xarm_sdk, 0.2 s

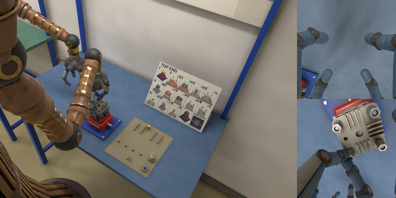R 505 127 183, 6 5 -100, -67 74 -1, 0, tips 0 -8 179, 116 0 177, -6 1 174, -116 0 177. L 501 396 115, -1 0 -100, -1 100 0, 101, tips 0 60 179, 61 0 179, 0 -60 179, -60 0 179. Base. Camera 72 -745 1108, 49 52 -69, 78 -62 9
right.set_servo_cartesian([504.6, 126.9, 183.0, -179.5, 4.5, -138.1])
right.set_gripper_position(0)
right.move_thumb(0.0, -7.9, 179.0)
right.move_index(116.3, -0.1, 176.9)
right.move_middle(-5.7, 0.9, 174.5)
right.move_ring(-116.1, -0.3, 177.3)
left.set_servo_cartesian([501.0, 395.9, 114.5, -179.9, -0.3, -179.5])
left.set_gripper_position(439)
left.move_thumb(0.0, 60.3, 178.6)
left.move_index(60.6, 0.5, 179.0)
left.move_middle(-0.2, -60.3, 178.6)
left.move_ring(-60.4, 0.4, 178.8)
base.move(0.0, 0.0, 0.0)

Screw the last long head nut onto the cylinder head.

right.set_servo_cartesian([497.3, 123.8, 185.3, -181.3, 3.9, -161.7])
right.move_thumb(0.0, 2.0, 173.2)
right.move_index(116.4, 0.0, 176.4)
right.move_middle(0.0, -6.3, 170.4)
right.move_ring(-116.3, -0.3, 176.7)
left.set_servo_cartesian([499.6, 395.5, 115.1, -180.0, -0.2, -179.4])
left.move_thumb(0.0, 60.4, 178.6)
left.move_index(61.5, 0.5, 179.0)
left.move_middle(-0.2, -60.0, 178.6)
left.move_ring(-60.5, 0.4, 178.7)
base.move(0.0, -0.3, 0.0)
